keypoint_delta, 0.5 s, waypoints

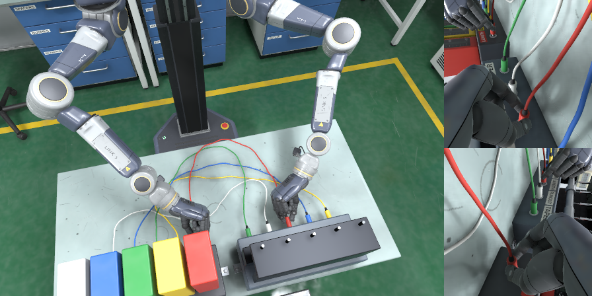R -64 896 189, 17 64 -75, 98 0 22, 1, tips 16 36 124, 16 59 125, 7 45 62, -11 43 56, -22 42 51. L 193 896 247, 17 64 -75, 98 0 22, 2, tips 16 -34 124, 16 -57 126, 7 -45 64, -10 -43 56, -22 -42 51. Base. Camera 943, 0 88 48, 100 0 0

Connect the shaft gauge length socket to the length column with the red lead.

R499500493499501500499501500t500516494i502485494m500499500r500499500l501499500 L502501494497499500506499502t501480493i503519492m500500499r500501501l500500500 B501500500
